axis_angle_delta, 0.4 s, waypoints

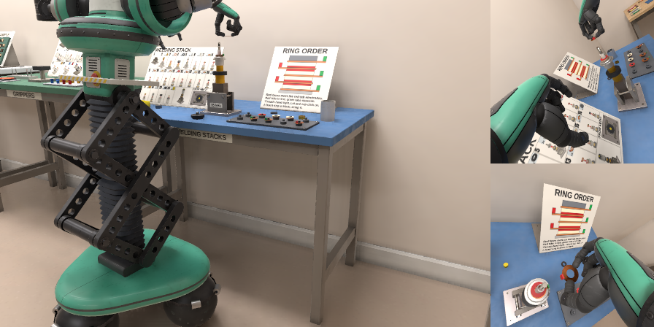R 476 -90 1055, 8 11 -99, 82 -57 0, 14, tips 17 26 107, 18 66 108, 6 45 65, -10 42 58, -21 41 53. L 455 217 1039, 21 -37 -91, -46 78 -42, 47, tips 15 -4 125, 15 -90 125, 7 -43 74, -10 -40 66, -22 -39 60. Base. Camera -790 -1147 1049, 76 58 -30, 61 -79 -1

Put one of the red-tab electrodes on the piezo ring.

right position: -0.7 4.0 -1.2; rotation: 0.00 0.01 -1.00 5.3; gripper: 1.0; thumb: 0.0 0.2 -0.2; index: 0.1 -0.4 -0.2; middle: 0.0 -0.1 0.0; ring: 0.0 0.0 0.0; little: 0.1 -0.1 0.1
left position: 0.0 0.0 0.0; rotation: -0.87 -0.46 -0.15 0.1; gripper: 4.8; thumb: 0.0 0.0 0.0; index: 0.0 0.0 0.0; middle: 0.0 0.0 0.0; ring: 0.0 0.0 0.0; little: 0.1 0.0 -0.1
base: 0.0 0.0 0.0
